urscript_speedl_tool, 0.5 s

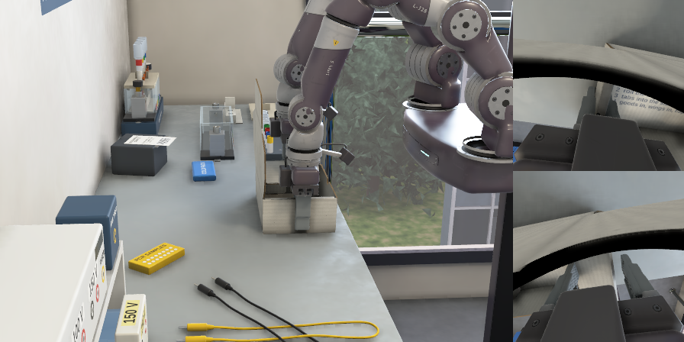R 76 509 1547, 0 100 0, -6 0 100, 70. L 89 550 1335, -2 100 0, -6 0 100, 13. Base. Camera 575, 0 32 95, 100 0 0

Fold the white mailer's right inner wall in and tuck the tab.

speedl(in_tool([0.001, 0.014, 0.057, 0.01, 0.00, 0.00]), a=5) # right
rq_move(65) # right
speedl(in_tool([0.001, 0.000, 0.000, 0.00, 0.00, 0.00]), a=5) # left
rq_move(231) # left
set_base([0.000, 0.000, 0.000])
